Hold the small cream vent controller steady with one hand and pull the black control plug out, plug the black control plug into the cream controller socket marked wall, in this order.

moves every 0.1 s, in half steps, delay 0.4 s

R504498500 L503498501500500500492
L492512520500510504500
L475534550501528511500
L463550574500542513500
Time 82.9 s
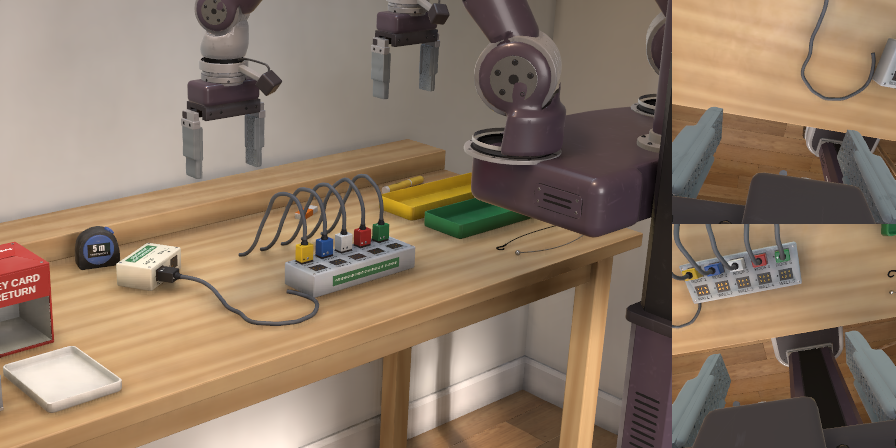C520 R529605700501600500576500564094e588514685 L461622641501600500576499565094e511518626

L454558589499548516500
L453560596498550519500
L455558595496552520500
R504498498 L454558593496552520500
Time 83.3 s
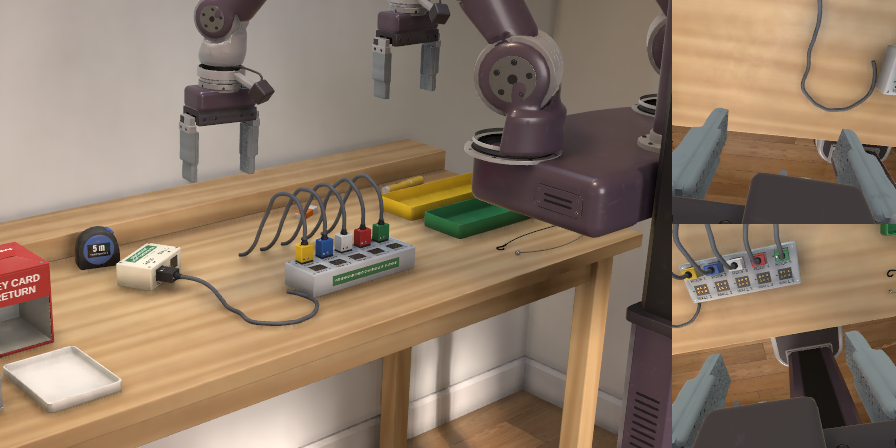C520 R529605700501600500577500564094e588514685 L458627647497600500584502554086e508521629

L454560593496550520500
L454564592494550519500
L454570587490550520500
L458568569492544520500
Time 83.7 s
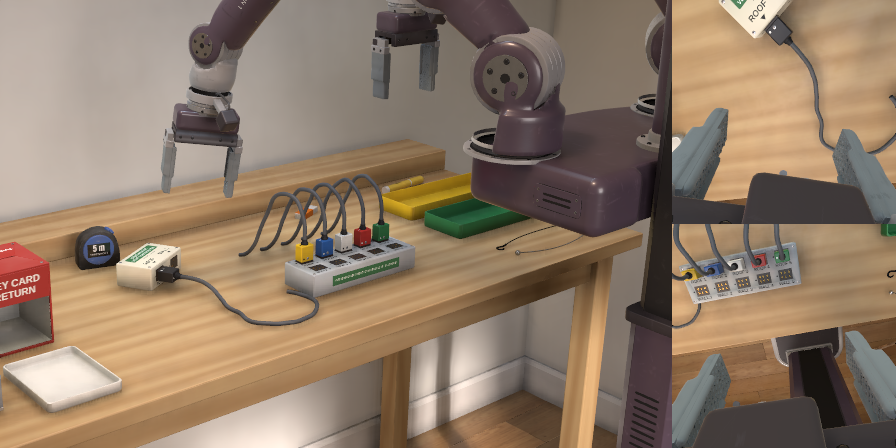C520 R529605700501600500577500564094e588514685 L447640667486599501597514520086e502534641

L468560544493536517500
L482540522496524511500
L493516508499510507500
hold
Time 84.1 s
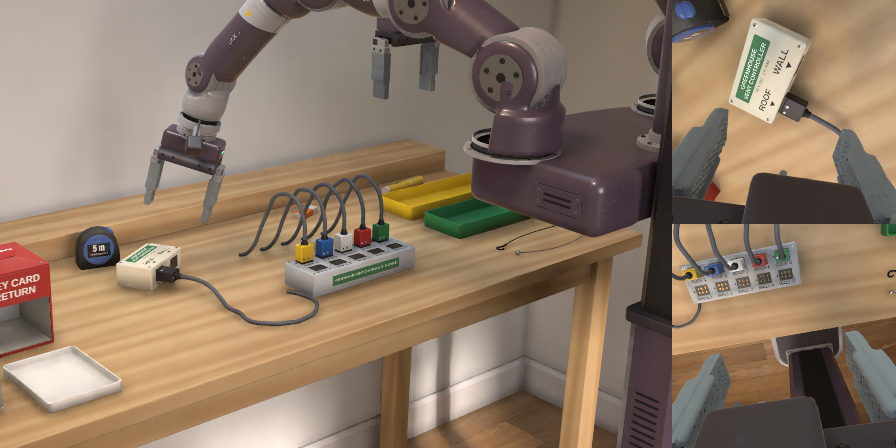C520 R529605700501600500577500564094e588514685 L436655685474597502595526483086e497553653

hold
hold
hold
hold
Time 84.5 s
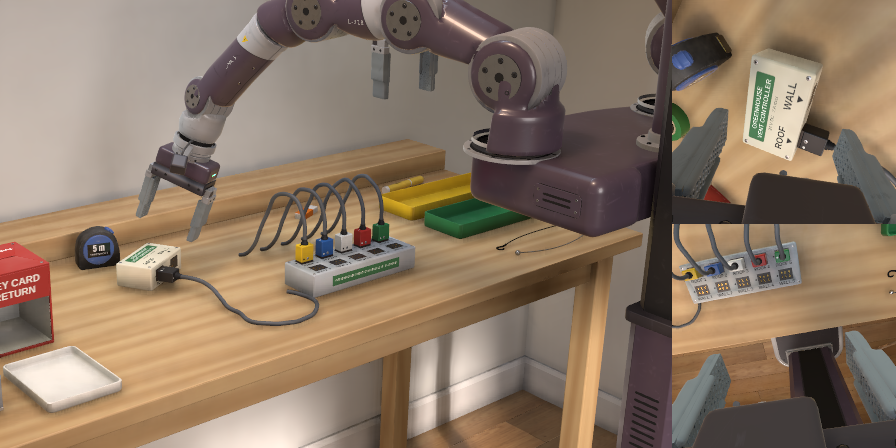C520 R529605700501600500577500564094e588514685 L433662689469595503590531470086e496564657

L504494498
hold
hold
hold
L492526502
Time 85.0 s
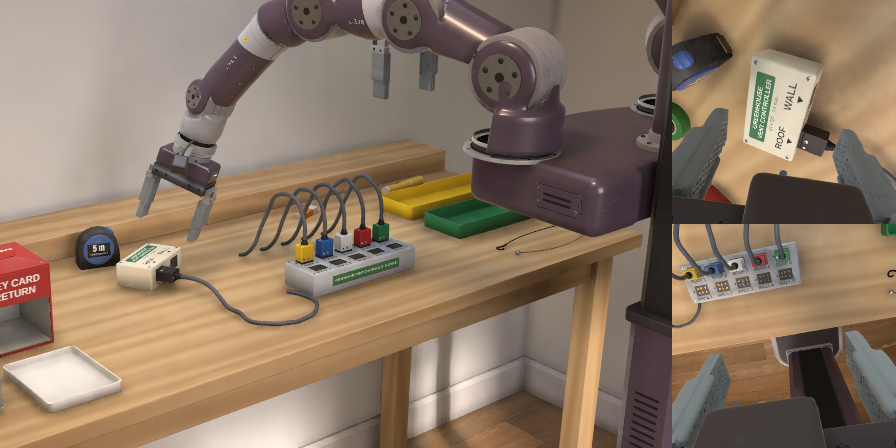C520 R529605700501600500577500564094e588514685 L433662689468595503590531470086e496564657

L481554503501502502500
L479566502
L480558501
L487544500
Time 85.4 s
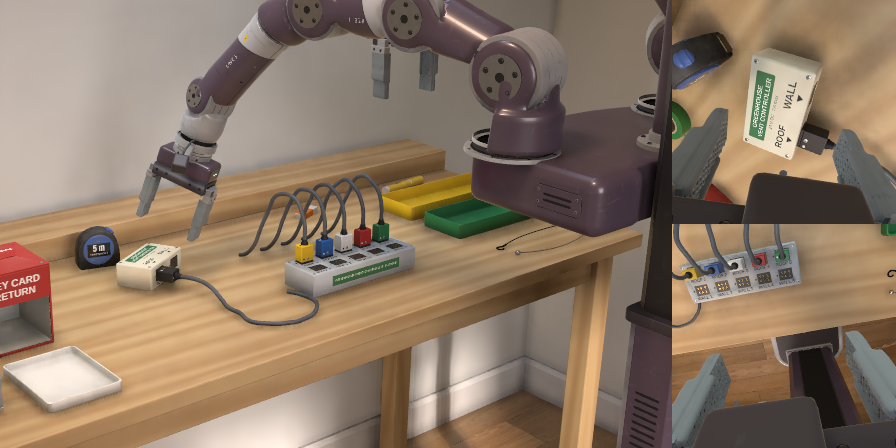C520 R529605700501600500577500564094e588514685 L432662689468595503590531470086e496564657

L491530500502500504500
L496518502
L500510500
hold
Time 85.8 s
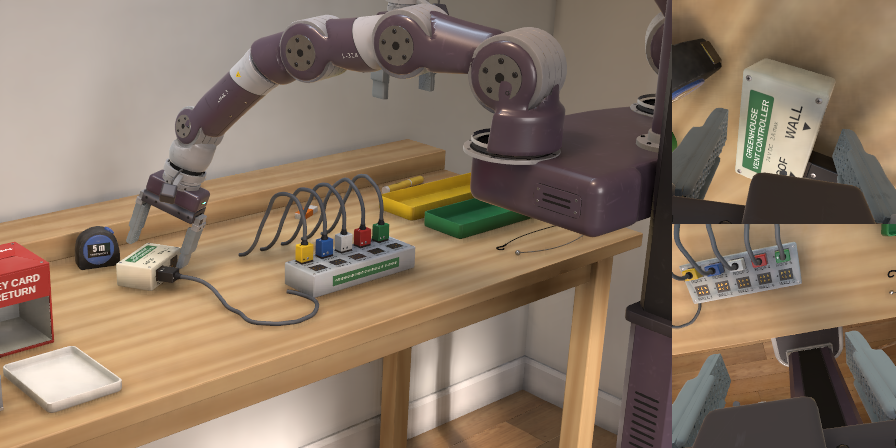C520 R529605700501600500577500564094e588514685 L428675690468595503590531469086e494579656

hold
hold
L504496500500500500460
L504496500500500500460
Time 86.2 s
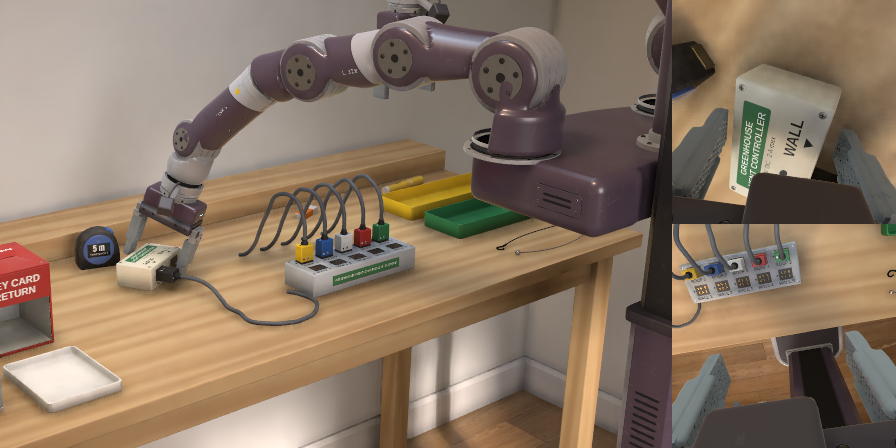C520 R529605700501600500577500564094e588514685 L426679690467594504590532469086e494586656

L505500497500500500460
L504500498500500500490
L504500498500500500490
L504500498500500500490
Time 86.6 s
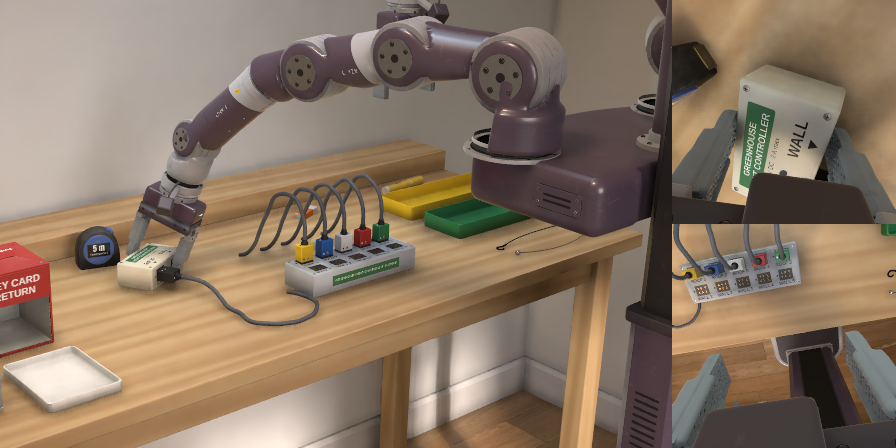C520 R529605700501600500577500564094e588514685 L426679690467594504589533469071e494586656

hold
hold
hold
hold
hold
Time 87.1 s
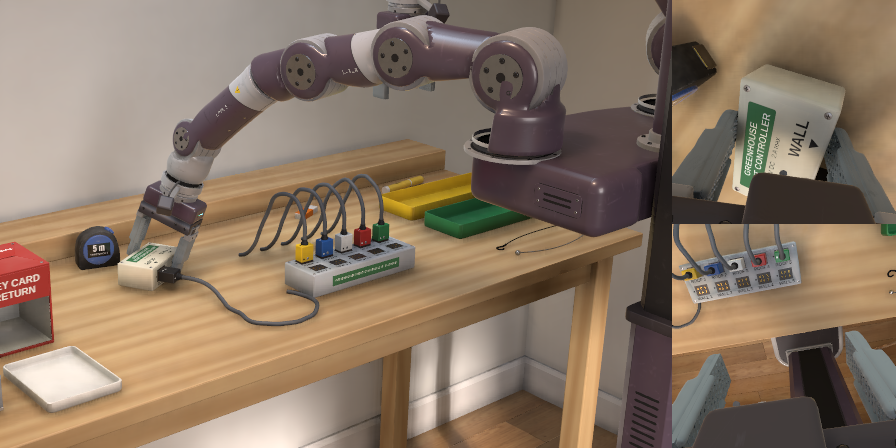C520 R529605700501600500577500564094e588514685 L426679690467594504589533469071e494586656

hold
R499502494498498501500 L515498486500498500500
R495508489497496504500 L530498470499496498500
R491514482497494504500 L549498449499494498500
R488518475495492504500 L561498434499492498500
R484520472494492505500 L570498428499492498500
R485520474494492505500 L571498427499492498500
R486518476495490504500 L567498432499490498500
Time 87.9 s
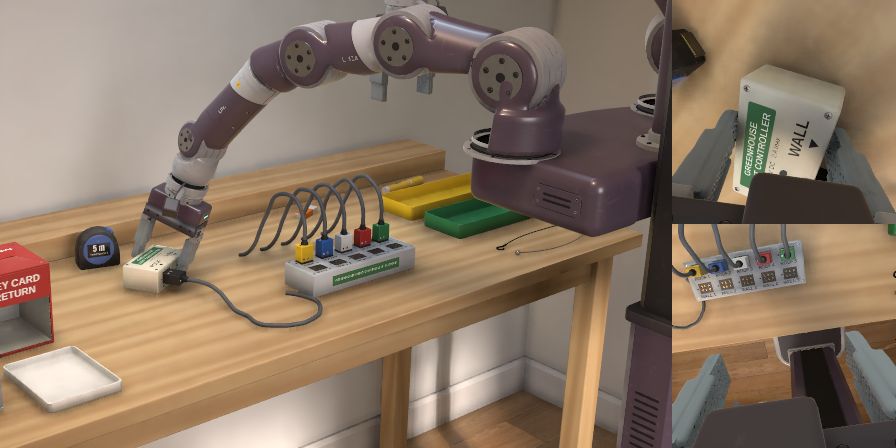C520 R527607699499600499575501566094e587515685 L430679686467594504590533471071e494581655

R485518474495490507500 L563498434499488498500
R485518474495492507500 L559498438499488498500
R485520474495492507500 L556498441500488500500
R485520474494492505500 L551498446500486500500
